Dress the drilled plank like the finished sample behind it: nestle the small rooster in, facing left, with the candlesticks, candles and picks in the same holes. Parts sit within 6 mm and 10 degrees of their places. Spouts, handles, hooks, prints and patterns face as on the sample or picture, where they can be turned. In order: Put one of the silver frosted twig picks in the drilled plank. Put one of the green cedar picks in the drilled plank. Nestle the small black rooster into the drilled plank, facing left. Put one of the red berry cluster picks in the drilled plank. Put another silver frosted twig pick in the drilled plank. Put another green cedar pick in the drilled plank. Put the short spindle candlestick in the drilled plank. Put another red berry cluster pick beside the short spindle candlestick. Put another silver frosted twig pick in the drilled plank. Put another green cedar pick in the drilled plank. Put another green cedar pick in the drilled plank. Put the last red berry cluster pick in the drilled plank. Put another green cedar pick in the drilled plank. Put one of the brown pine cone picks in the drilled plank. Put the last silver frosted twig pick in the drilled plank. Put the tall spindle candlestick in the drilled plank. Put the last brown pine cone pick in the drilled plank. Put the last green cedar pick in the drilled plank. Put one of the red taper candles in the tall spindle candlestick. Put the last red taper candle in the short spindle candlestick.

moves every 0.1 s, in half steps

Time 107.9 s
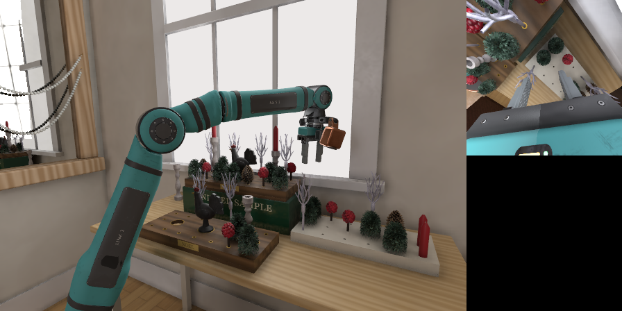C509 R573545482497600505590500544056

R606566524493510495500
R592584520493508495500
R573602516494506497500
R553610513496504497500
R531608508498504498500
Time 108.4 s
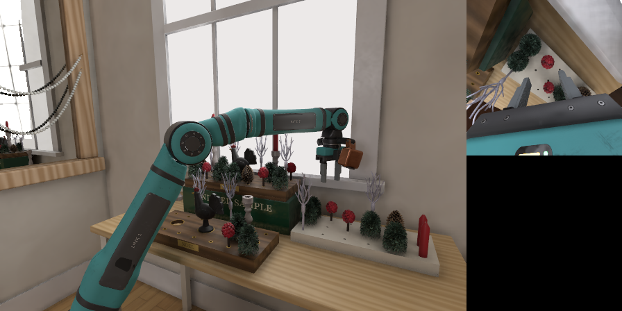C509 R591566486499600500592500539056

R518594504
R506568501
R500544500
R498522500
hold
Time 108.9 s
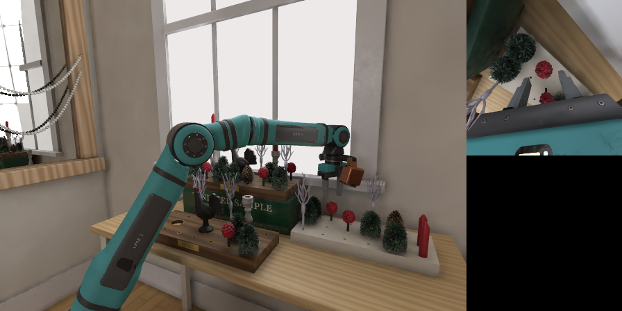C509 R593579487500600500592500538056

hold
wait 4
R498504500500500500495
R498512500
R498528500
R496538499
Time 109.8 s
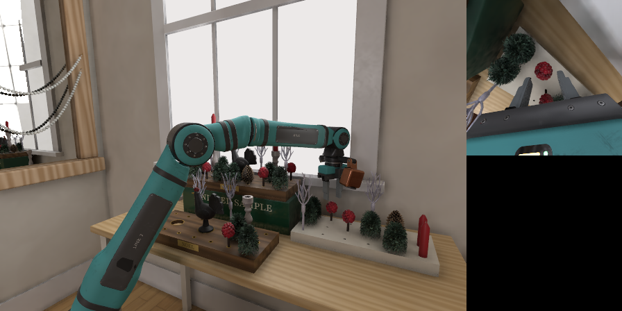C509 R593582487500600500592500538051

R496542499
R496538499
R498530500
R498520500
R498510500
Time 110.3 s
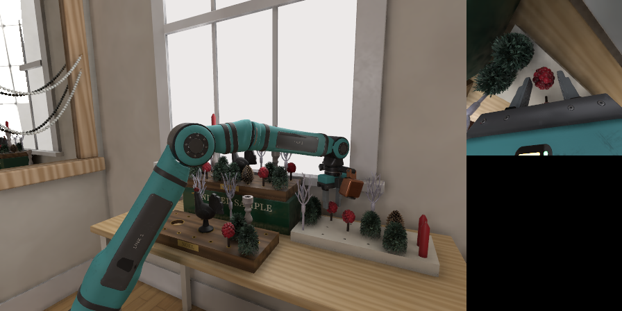C509 R593590487500600500592500538051

hold
hold
hold
R498496500500500500486
hold
hold
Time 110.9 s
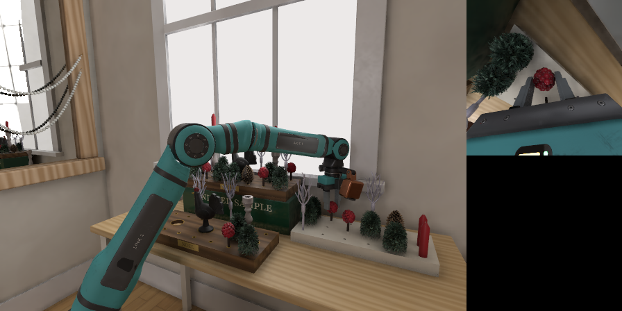C509 R593591487500600500592500538041

hold
hold
R496498499500500498495
hold
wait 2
R498488500
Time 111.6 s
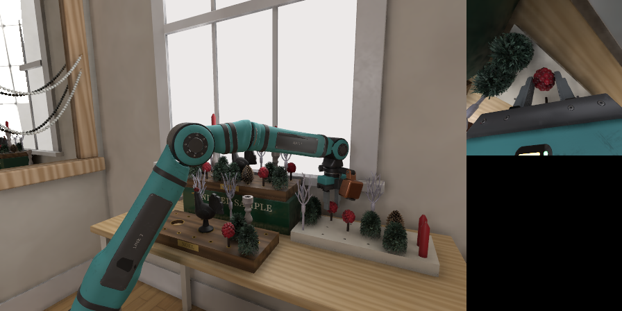C509 R593591487501600500592499538041

R498476500
R498462500
R498452500
R496442497
R495434491
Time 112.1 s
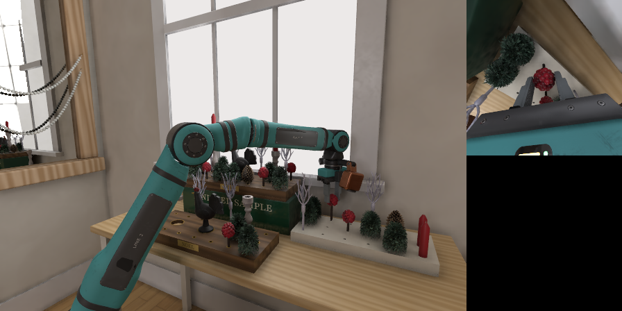C509 R593582487501600500592499538041

R490428470
R485428448
R476432420
R467440401
R456450389498500502500
